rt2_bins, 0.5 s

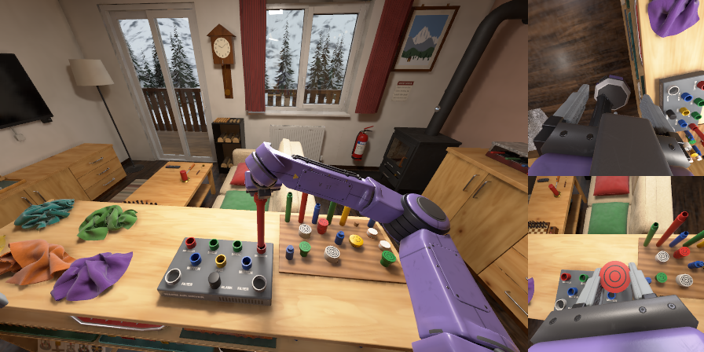R 579 -130 363, 60 -7 -80, -12 -99 0, 44. L 381 464 331, 0 0 -100, 72 -69 0, 94. Base. Camera 136 -23 711, 81 -22 -54, -26 -97 0

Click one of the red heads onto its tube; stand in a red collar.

0 128 128 119 128 128 128 162 128 128 128 128 128 128 0 128 128 128
